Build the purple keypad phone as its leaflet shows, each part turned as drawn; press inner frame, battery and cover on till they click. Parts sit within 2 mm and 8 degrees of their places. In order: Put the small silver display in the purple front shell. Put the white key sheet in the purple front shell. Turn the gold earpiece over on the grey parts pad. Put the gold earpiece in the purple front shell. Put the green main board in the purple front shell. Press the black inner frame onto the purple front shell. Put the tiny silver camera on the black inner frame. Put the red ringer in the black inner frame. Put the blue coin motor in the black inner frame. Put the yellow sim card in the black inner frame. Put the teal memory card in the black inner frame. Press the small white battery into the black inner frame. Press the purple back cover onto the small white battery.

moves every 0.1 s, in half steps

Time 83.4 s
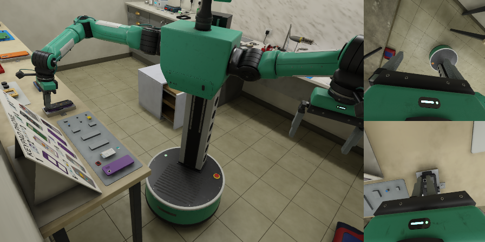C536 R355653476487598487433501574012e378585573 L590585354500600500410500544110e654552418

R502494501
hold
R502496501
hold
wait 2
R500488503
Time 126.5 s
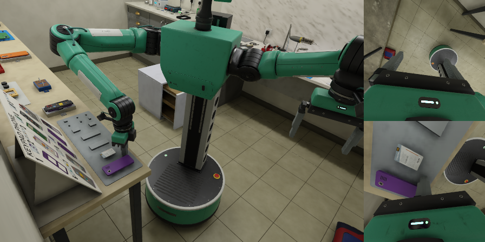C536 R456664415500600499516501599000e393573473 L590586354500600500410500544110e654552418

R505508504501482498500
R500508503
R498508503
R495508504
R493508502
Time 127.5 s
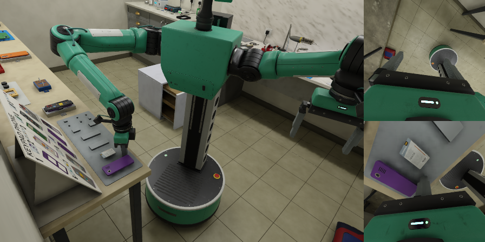C536 R456664415501600500494500600000e393574474 L590585354500600500410500544110e654552418

R486508502499468502500
R487508500502470501500
R487508500502470501500
R487508500499468502500
R486508502499468502500e500500500
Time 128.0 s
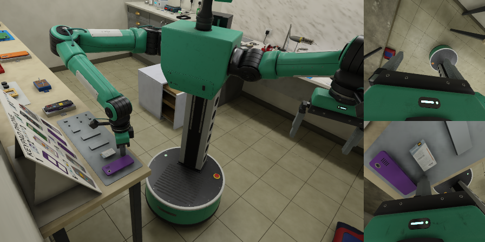C536 R454664414501600500466501594000e392575475 L590585354500600500410500544110e654552418

R486508502500472503500
R489508502500482503500
hold
hold
R496508502
R499508502
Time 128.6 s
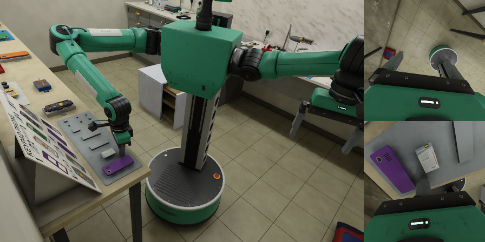C536 R453664414501600500454501589000e392574475 L590586354500600500410500544110e654552418

R500504500
R499502502
R499498502
R499492502
R499482502
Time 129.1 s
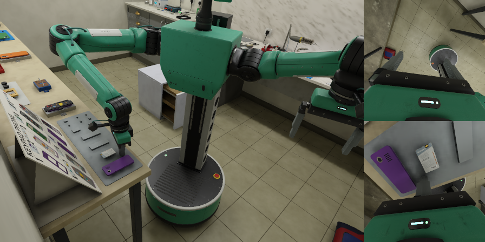C536 R453663414500600500454500589000e392574475 L590586354500600500410500544110e654552418

R499474502500502500500
R498468503500516500500
R493470502498530499500
R492480501498542499500
R492494501500544500500
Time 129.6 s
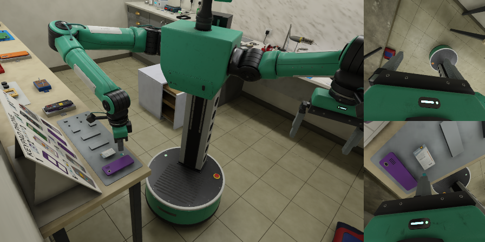C536 R452657414501600499471501596000e391571477 L590585354500600500410500544110e654552418

R493506502500534500500e501500498
R496512502500520500500
hold
R500502503500502500500
hold
hold
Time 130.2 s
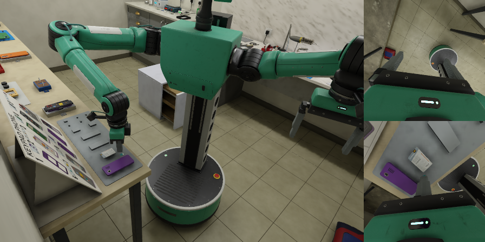C536 R452658414501600500488500599000e391571477 L590586354500600500410500544110e654552418

R502502504500486500500
R505504504500470500500
R506506505500464500500
R506506505500466500500
R504508505500478500500
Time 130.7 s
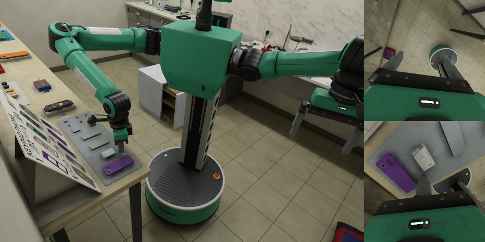C536 R453660414501600500466500594000e391572476 L590586354500600500410500544110e654552418

R500512503
R499514502
R499514502
R500510503
R500506503
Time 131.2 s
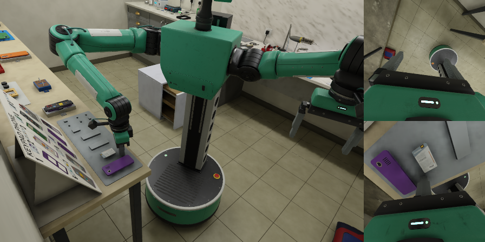C536 R453663414501600500463500593000e392574475 L590586354500600500410500544110e654552418

R499504502
R499504502
R499506502
R499508502
R500508503
R502508507500498500500
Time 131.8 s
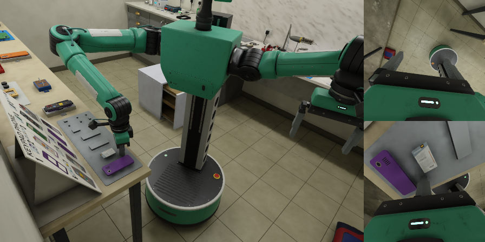C536 R453664414500600500463500593000e392574475 L590585354500600500410500544110e654552418

R504508508500494500500e504500495
R507508510500488500500e504500495
R509508512501484498500e504504495
R510508513501484498500
R509508514501486498500
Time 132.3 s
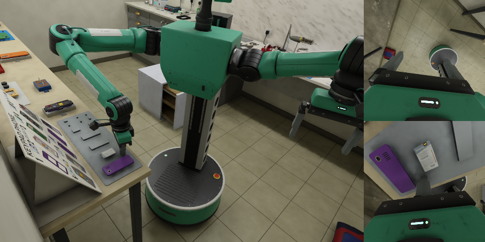C536 R454664415500600499454501589000e392573475 L590586354500600500410500544110e654552418

R508510513501486498500
R506510512503484500500
R508508513503484500500
R509508514503484500500
R508510513501484498500
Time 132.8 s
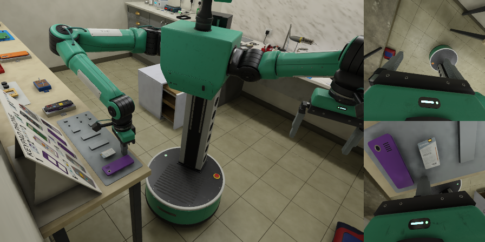C536 R455664416500600499442501582000e392573475 L590586354500600500410500544110e654552418

R508510513501486498500
R508508513503486500500
R509510514504484498500
R508510513502484497500
R508508513501486498500
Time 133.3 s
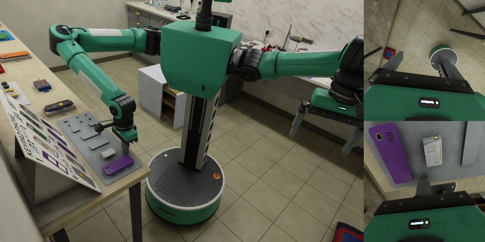C536 R457664417500600499432501573000e392574475 L590586354500600500410500544110e654552418

R508508513503486500500
hold
hold
hold
R502508504
R499508502
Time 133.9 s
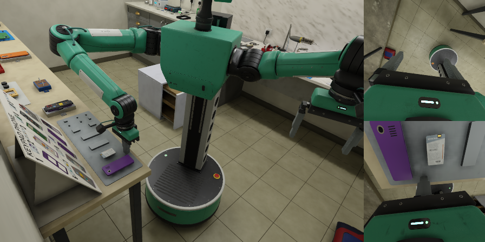C536 R457664418500600499428501569000e392574474 L590585354500600500410500544110e654552418

R499506502
R499502502
R499498502
R499494502
R499484502
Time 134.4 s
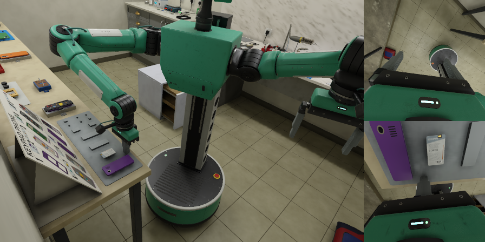C536 R457663418501600500428500569000e392574474 L590586354500600500410500544110e654552418

R499472502
R492468497500506500500
R486470492500512500500e499482504
R487486490500514500500
R492504494
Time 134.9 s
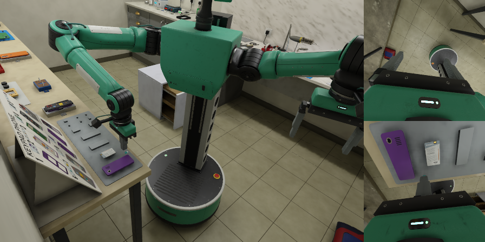C536 R455657416500600500432500574000e392570476 L590585354500600500410500544110e654552418

R496510502500504500500
hold
R500498503
hold
hold
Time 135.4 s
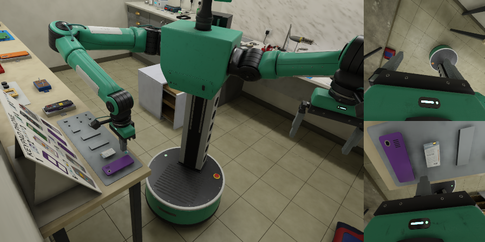C536 R455658416500600500434500575000e392571475 L590585354500600500410500544110e654552418

hold
R500504503500492500500
R502510504500486500500
R502514504500488500500
R500514503
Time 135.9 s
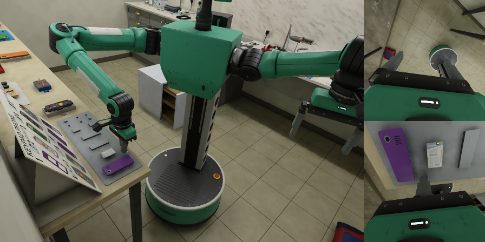C536 R455661416500600500428500570000e392572475 L590586354500600500410500544110e654552418

R500514503
R500514503
R500510503
R499506502
R499504502
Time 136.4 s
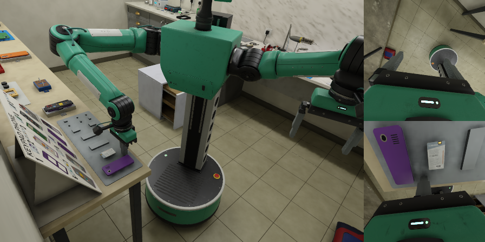C536 R455664416500600500429500570000e392574474 L590586354500600500410500544110e654552418

R498504503
R498506503
R498508503
R499508504
R502508507
R504508508500502500500
R506508512
R506508512500502500500
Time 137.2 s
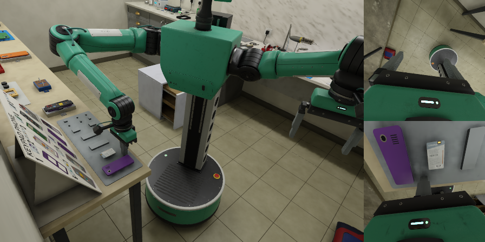C536 R455664416500600499429501571000e392574474 L590586354500600500410500544110e654552418

R508510513501504498500
R508510513
R508510513501502498500
R508510513501504498500
R508510513
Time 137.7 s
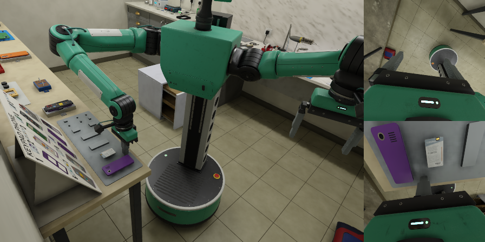C536 R456664417500600498432501573000e392574475 L590586354500600500410500544110e654552418

R508510513503502500500
R508510513503504500500
R508510513
R506510512501502498500
hold
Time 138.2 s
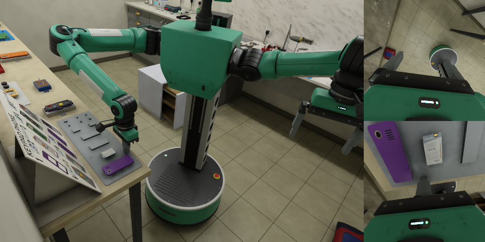C536 R457664418500600499434501575000e392574474 L590586354500600500410500544110e654552418

hold
R506510509
R505508506
hold
R507510508
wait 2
R502508504
R499508502
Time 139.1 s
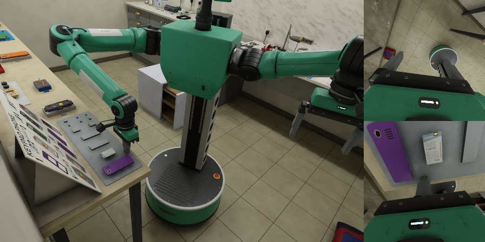C536 R457664418500600499434501575000e392574474 L590586354500600500410500544110e654552418

R499506502
R499502502
R499498502
R499494502
R499490502
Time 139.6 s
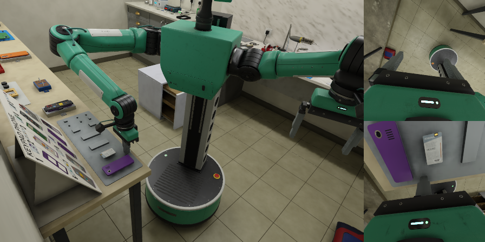C536 R457663417500600500434501575000e392574474 L590586354500600500410500544110e654552418

R502488504500500500517e504486498
R511490516500498500500e506492495
R521494526500496500500e502498497
R519500525e504500495
R512504514
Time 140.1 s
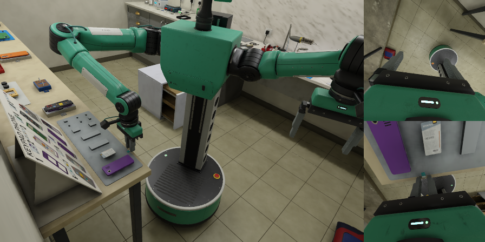C536 R461662421500600500432501574017e393572474 L590585354500600500410500544110e654552418

hold
hold
hold
R499504504
R502508504500502500500
R502510504
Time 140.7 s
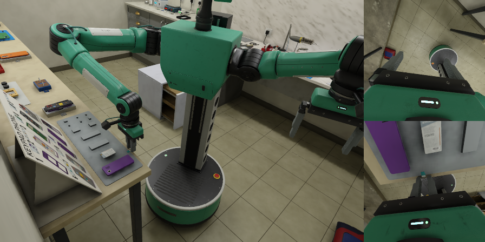C536 R462663422500600500433500574017e393572473 L590585354500600500410500544110e654552418

R500508503
hold
hold
hold
R497500500
R496500499500500500496
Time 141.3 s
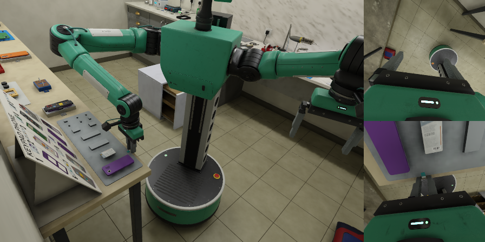C536 R461664421500600500433500574016e393573473 L590586354500600500410500544110e654552418

hold
hold
hold
R499500502498500499497
hold
hold
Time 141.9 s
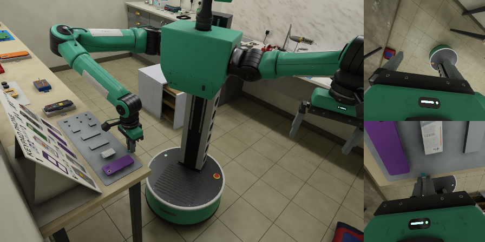C536 R461665421501600500433501574011e393573473 L590585354500600500410500544110e654552418

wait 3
R498496503
R499492504
R500482503
R498470503500502500500
R483454515502512497500
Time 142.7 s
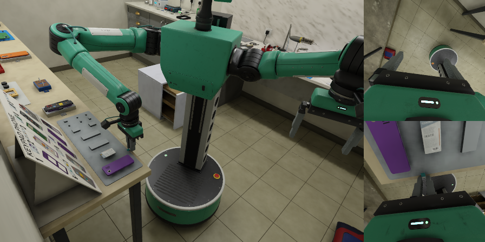C536 R461661421501600500433501575011e393572474 L590586354500600500410500544110e654552418

R467444527506522492500
R446450544508532489500
R429464557511538486500e447492593
R419480564509538484500
R416494567508538483500
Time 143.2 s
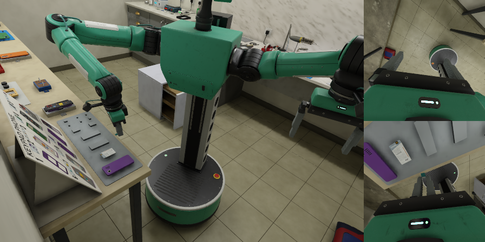C536 R447651433512599505457501590011e380569496 L590585354500600500410500544110e654552418

R412500569508540483500
R414500567506540482500
R414500567503540482500e474520633
R415500569503538482500
R416498567502538484500
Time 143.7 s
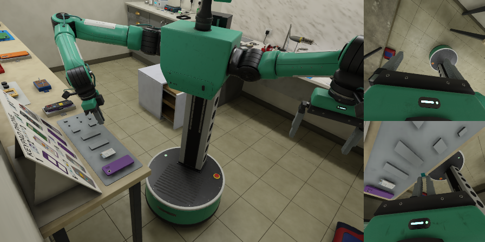C536 R424651450529596501492501600011e371575531 L590585354500600500410500544110e654552418

R415500569501540483500
R414500567501540483500
R414498567499538482500
R415498566496538482500
R415500566495540484500
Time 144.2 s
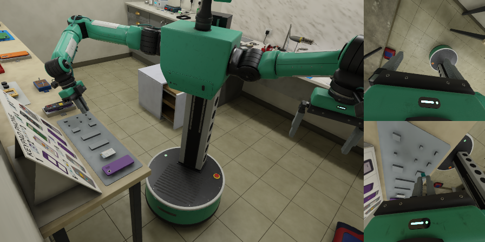C536 R401651468543589487528501596011e376584566 L590585354500600500410500544110e654552418

R418500565495538484500
R415498566494538485500
R416498564492540487500
R423500562491540486500e542526567
R437504550491536486500
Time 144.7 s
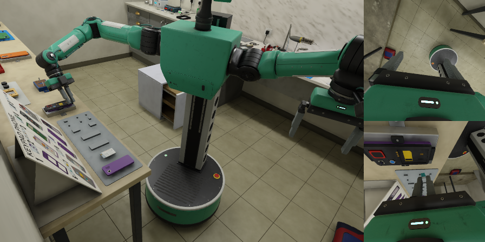C536 R379651485547581465560500580011e387590589 L590585354500600500410500544110e654552418

R452508536491532488500
R472512524495524494500
R488510513495514496500
R495506506
hold
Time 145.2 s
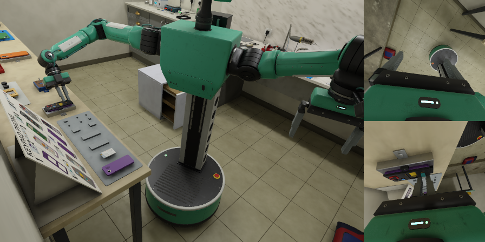C536 R372653491544576452574500567011e391593596 L590585354500600500410500544110e654552418

hold
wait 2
R503498500
R506498499
hold
hold
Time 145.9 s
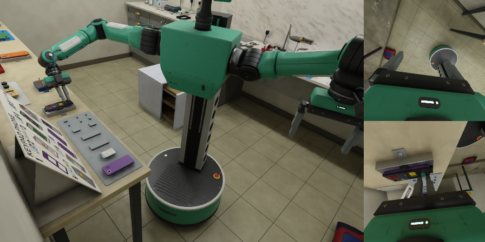C536 R372653490544576452574500568011e391593596 L590585354500600500410500544110e654552418

hold
R499498502494498498500
R497498500490498497500
R499500502491498498500
hold
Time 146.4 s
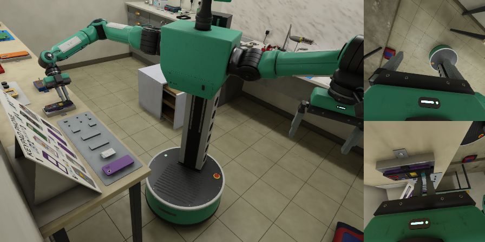C536 R372654490546573449573502569011e392593596 L590585354500600500410500544110e654552418

hold
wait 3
R502500501
R502502501
hold
R502500501
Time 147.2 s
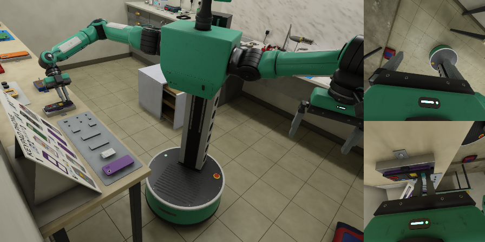C536 R372654490546573449573502569011e392593596 L590585354500600500410500544110e654552418

R502500501
R500502503
R500502503
R502498501
R502496501
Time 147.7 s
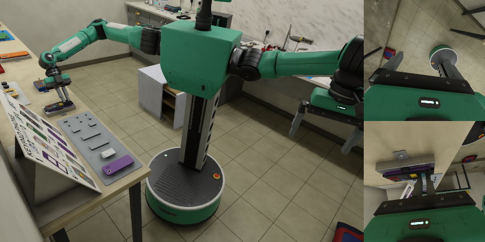C536 R372654490546573449573502569011e392593596 L590585354500600500410500544110e654552418

hold
hold
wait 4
R499498502
hold
R499500502
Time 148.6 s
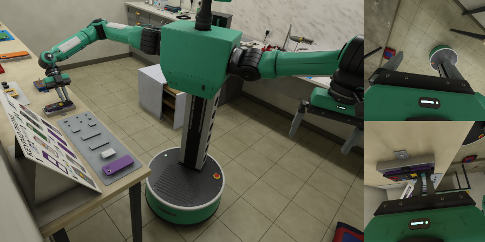C536 R371654490546573449573502569011e392593596 L590585354500600500410500544110e654552418

R499500502
R498498503
hold
hold
hold
R503498502
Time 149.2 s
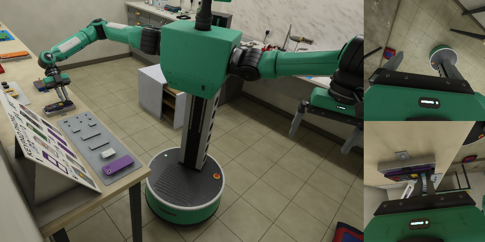C536 R371654491546573449573502569011e392593596 L590585354500600500410500544110e654552418

hold
R502498501
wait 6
R500500503500500500503
hold
R502496501
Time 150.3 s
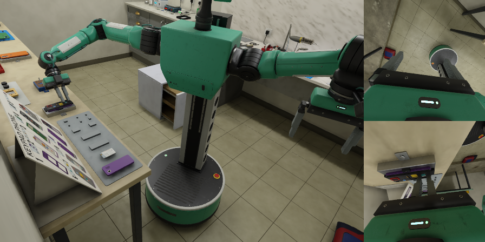C536 R371654491546573449573502569014e392593596 L590585354500600500410500544110e654552418

R502492501
R502488501
R502486501
R502486501
R502490501
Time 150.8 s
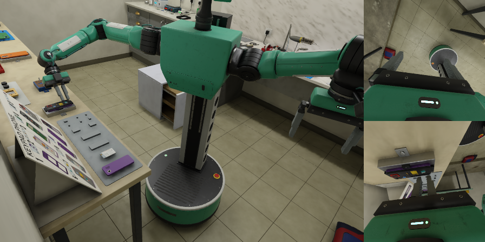C536 R371652491546573449573502569014e392593596 L590585354500600500410500544110e654552418

R502494501498500499505
R502496501
R500496503500500500500
hold
hold
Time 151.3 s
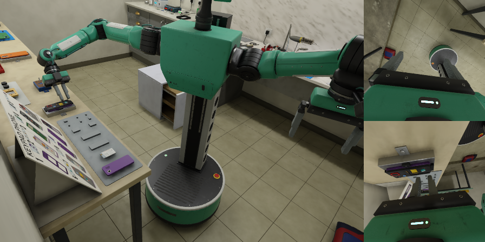C536 R371651491546573449573502569019e392593596 L590585354500600500410500544110e654552418

hold
R502498501511500508481
R500498503521502519500
R500498503531502529500
R496498505539504535500
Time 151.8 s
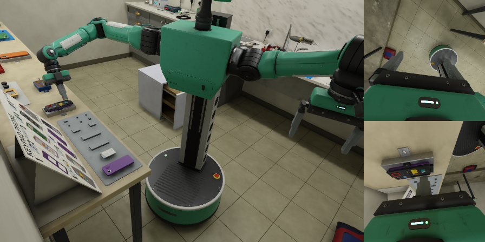C536 R371651491534586462573501568000e391591595 L590585354500600500410500544110e654552418

R496498505542504537500
R496500505542504537500
R496504505539504535500
R498508503534502531500
R498508503526502522500
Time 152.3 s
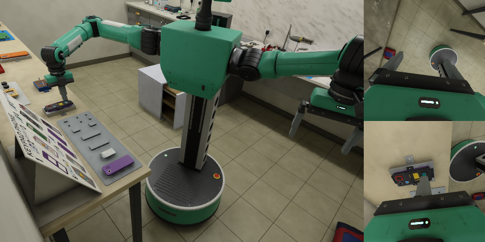C536 R369652492504600495575500566000e385587586 L590585354500600500410500544110e654552418

R500504503515502514500
R500500503507500508500
hold
hold
hold
R502506501
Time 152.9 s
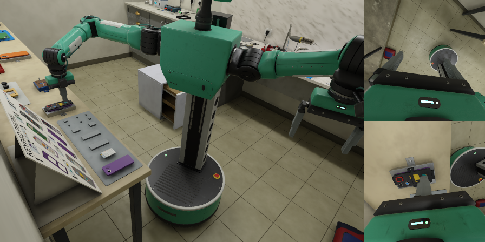C536 R369653492500600500575501566000e383587583 L590585354500600500410500544110e654552418

R500510503501496498500
R500512503
R500512503500496500500
R500508503
R500504503
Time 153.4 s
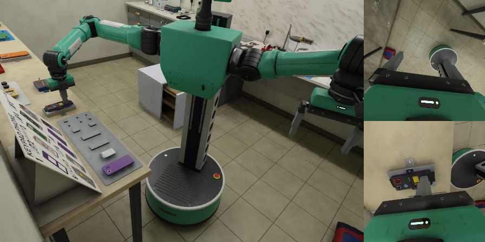C536 R369656492500600500573500568000e383587583 L590585354500600500410500544110e654552418

R502504501
R502506501
R502506501
R502508501
hold
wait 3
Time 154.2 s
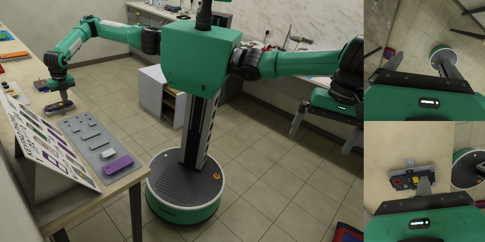C536 R369656492500600500574500568000e383587582 L590585354500600500410500544110e654552418

R503508500
R506508499
hold
R507508500
hold
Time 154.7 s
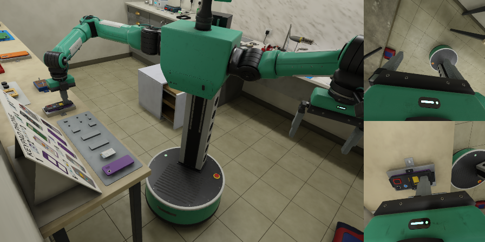C536 R369657492499600500574501568000e382587582 L590585354500600500410500544110e654552418

R508508499
hold
hold
R507508500
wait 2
R504508501
